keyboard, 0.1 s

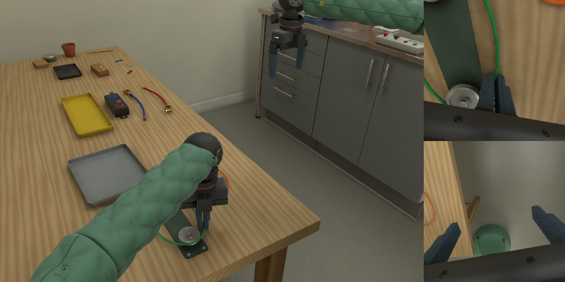R 224 387 1031, 0 100 0, 78 0 62, 110. L -22 631 631, 0 100 0, 99 0 16, 4. Camera 651, 0 53 85, 100 0 0

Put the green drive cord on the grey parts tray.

L> x4
